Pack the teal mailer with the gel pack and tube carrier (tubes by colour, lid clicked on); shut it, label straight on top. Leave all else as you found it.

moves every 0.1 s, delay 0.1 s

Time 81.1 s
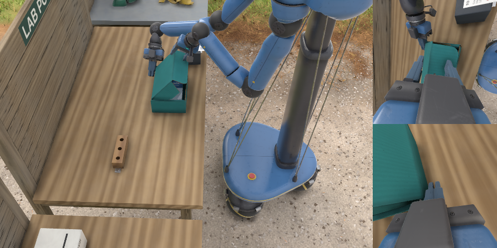C548 R448828623485567428402500520004e534770655 L483789615456582537587549494056e563785554

R500501500 L498509499500499501500
L496516499
L494519499
L492519499500498501500
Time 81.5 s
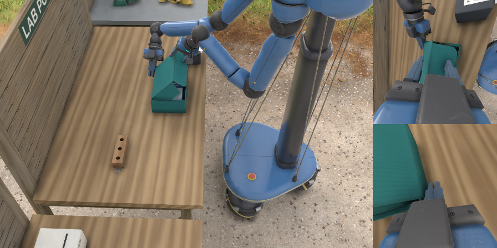C548 R448828623485567428402500520004e534770655 L482794615456582537587550494056e565785552

L493519499
L496520499
L500520499
L503519499
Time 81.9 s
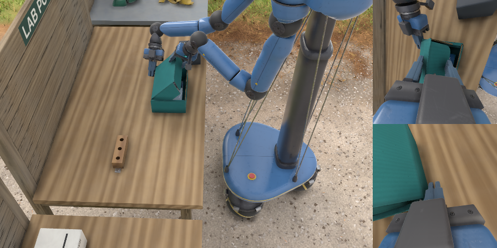C548 R448828623485567428402500520004e534770655 L481802614455582536586550495057e568786550

L504519499
R500500500 L504520499
L503518499
L503515499500500500513
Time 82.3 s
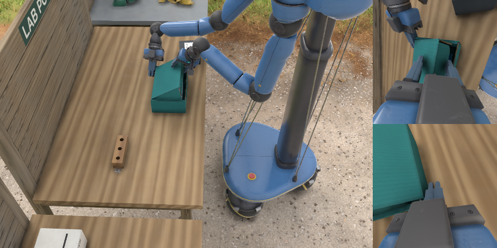C548 R448828623485567428402500520004e534770655 L483809614455581537586550495057e571786548

L504511499500500497500
L506507499500499493523
L507505499500499492500
L507503499499500492523
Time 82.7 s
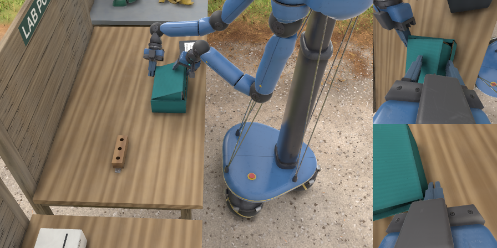C548 R448828623485567428402500520005e534770655 L486813614460584536589545495068e572787548

hold
L502501500
L503509500
L504516499
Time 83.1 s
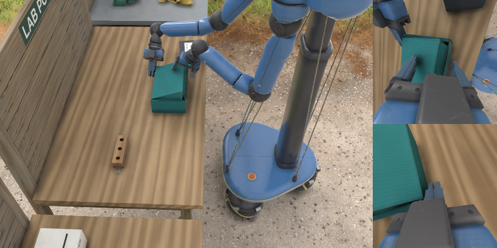C548 R448828623485567428402500520005e534771655 L487814614464586536591540494084e570786549

L505521499
L503520499500499499500
L502516499
L501511499
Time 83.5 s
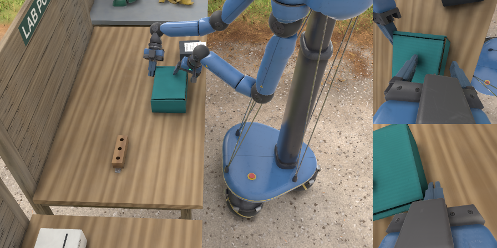C548 R448828623485567428402500520005e534771655 L489821614464586536591540495084e573787547

hold
hold
hold
R500494507 L501494499
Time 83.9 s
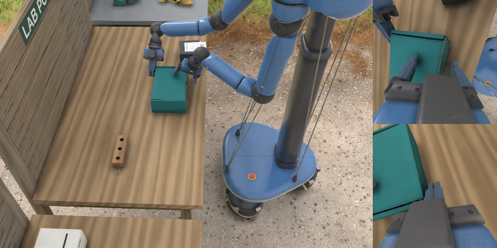C548 R448828623485567428402500520005e534770655 L489823614464586536591541495085e574787546

R500486514 L501483499
R500479523503500503500 L499467501
R502475529507500506500 L499458499501500500500
R504476534513502510500 L496461490504498501500
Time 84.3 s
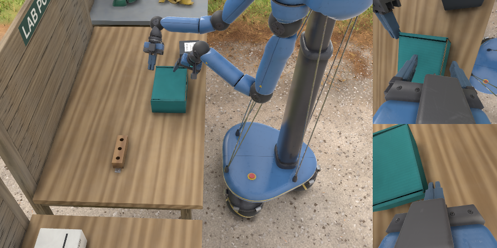C548 R448821630483569430402496520005e535771657 L489813614464586536592540495084e572787547

R504479536520503513500 L492469478505495502500
R507482536524503513500 L488480462502491501500
R509483537525504511500 L484488449498487500500
R512483539525506508500 L483495443495485499500
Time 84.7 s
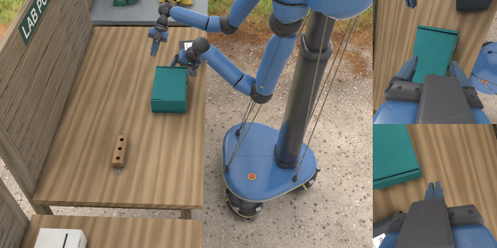C548 R450812647466582455406472519005e546777657 L485801601459584536591541506084e572787546

R514483541525508506500 L483500442494485499500
R515483540524509505500 L484502444494485498500
R515483538523509505500 L486503447494485498500
R513486531518507503500 L489502457494487499500
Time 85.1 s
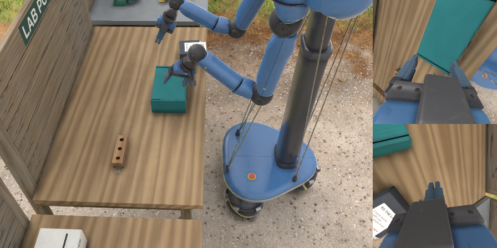C548 R458803667453588496413454517005e557782654 L477801573455588517588540525084e571787544

R509490522513505502500 L492501470496491499500
R505495512507503501500 L495501485
L498501496499499500500
L500500500
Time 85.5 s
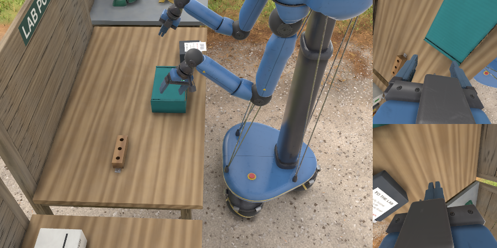C548 R460801673452587509414451516005e560783654 L475801565455589511586540531084e570787543

hold
hold
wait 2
R499500499
L500500500
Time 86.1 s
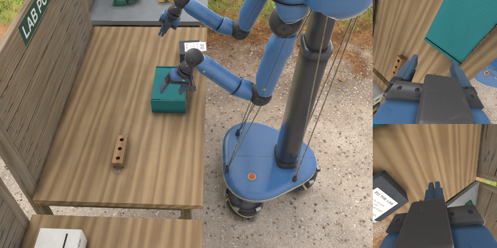C548 R460801672452587509414451516005e559783654 L475801565455589510586541531084e570787543

hold
R500499500
hold
B501503500
B501512500
B500525501
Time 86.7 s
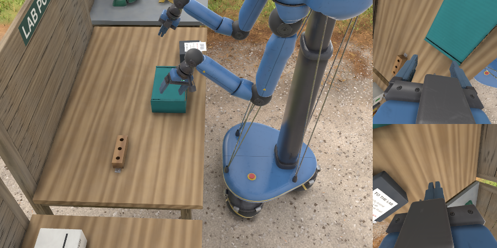C548 R459801671452587508414451516005e559783652 L475801564455589510586541531084e570787541

B500537501
B501547501
B502553501
L500500498500500500500 B501556501
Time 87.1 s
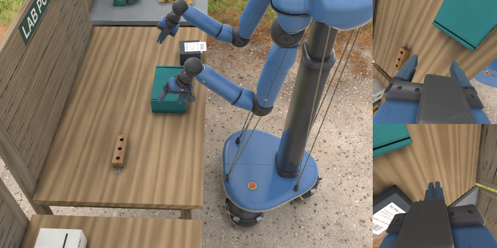C548 R458800650452587509414451515005e557783632 L474801543454588510586541531084e569787522

B501555501
B501551501
B501544501
B501534501
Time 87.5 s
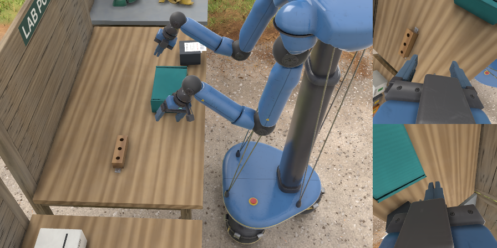C548 R456800629452587509414451515005e556783614 L472801522455589510586541531084e568787504

B501523500
B500511500
hold
hold
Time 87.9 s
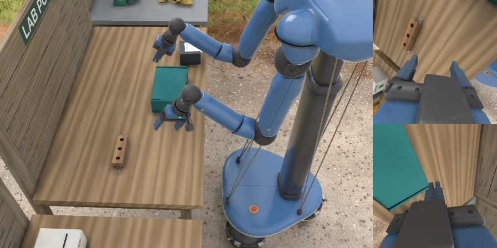C548 R456800619452587509414451515005e555783602 L472801512455589510586540532084e567787492

R501500502500500500500
hold
hold
hold
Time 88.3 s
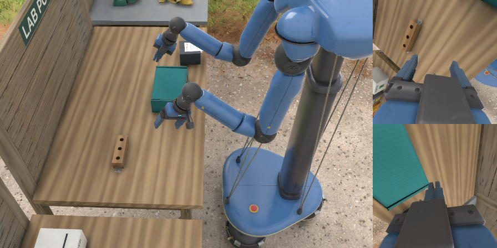C548 R456801621452587509414451515005e555783603 L472801514454589509586541531084e567787493

L500500500
hold
hold
R508501506495507502535 L498500510503498498460
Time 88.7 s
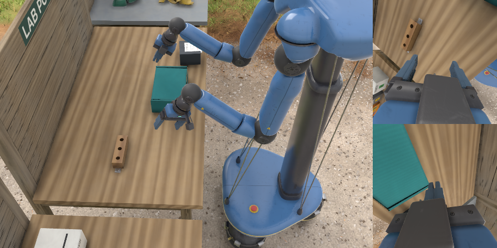C548 R456801621452587509414451515005e555783603 L472801513454589509586541531084e567787492

R518502511489514504500 L496501521508496496460
R528503518482522506500 L494501536512494494460
R535504524476529507500 L493501547515492491460
R538505527473532507500 L492500552516491488460
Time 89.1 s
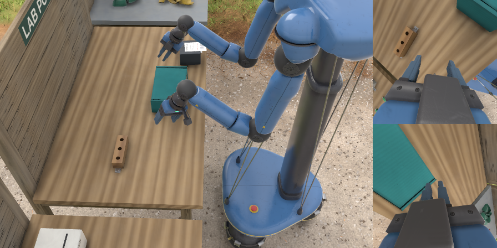C548 R467802628447584503429454553033e567786603 L469802528461590521585526545053e560785496

R537504527473533506500 L493500550515491487473
R536504526473533505500 L494500539512493490500
R536504525472533505500 L496499526509495493500
R536503525472533505500 L498499513505497496500
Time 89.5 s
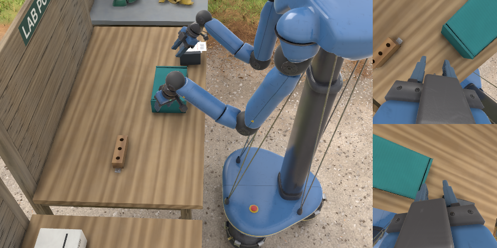C548 R481804639440580497465477591040e577787601 L466802545472590533582505556044e552783500

R535503525472532505500
R533504524471531505500
R532504525470531504500
R532505525470531504500 L500500500
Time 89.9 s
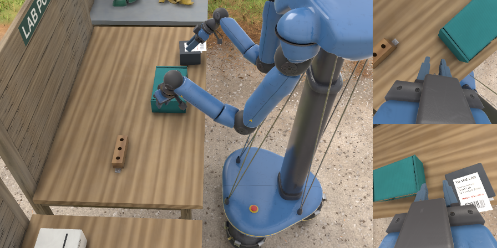C548 R497805650432573494513521597040e585787595 L466802547473590535581502558026e550782501

R532505525470530505500
R531506525470529506500
R530507525469529506500
R530509525468528506500
